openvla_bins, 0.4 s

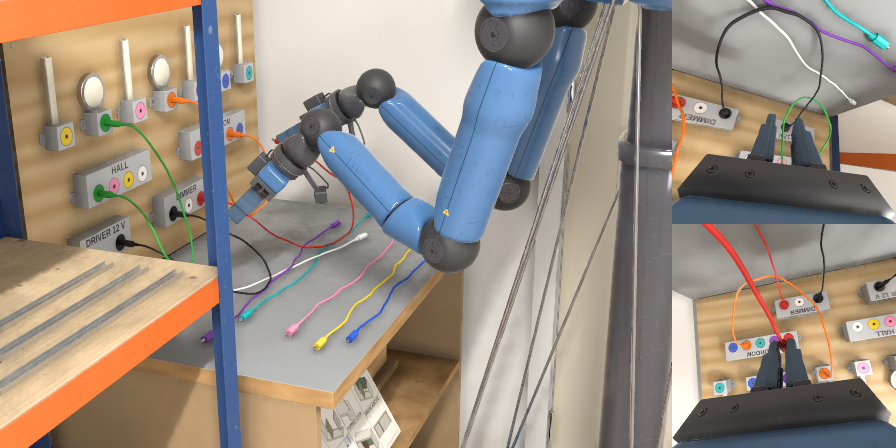R -99 -172 1900, -79 38 49, -39 30 -87, 11. L -181 -23 1740, -69 65 32, -14 32 -94, 24. Base. Camera 690, -2 -95 -32

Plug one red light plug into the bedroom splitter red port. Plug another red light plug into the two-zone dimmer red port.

89 130 146 120 132 112 0 128 128 128 128 128 128 65 128 128 128
